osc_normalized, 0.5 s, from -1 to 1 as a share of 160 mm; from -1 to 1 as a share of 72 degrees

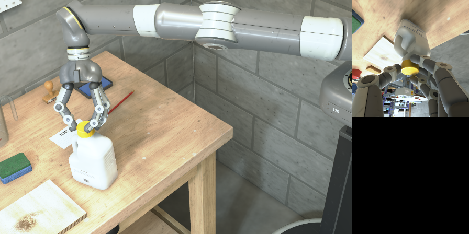R 565 -547 206, 33 36 -87, -74 67 0, 42, tips 0 -34 175, 30 8 177, 0 31 178, -30 10 177. Camera 1116 443 1168, -50 -56 -66, -72 70 -5

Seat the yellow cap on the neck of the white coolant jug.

[-0.010, 0.008, -0.117, 0.000, 0.000, 0.000, 0.67, 0.000, 0.076, -0.033, 0.000, -0.037, -0.017, 0.000, -0.034, -0.005, 0.000, -0.033, -0.019]
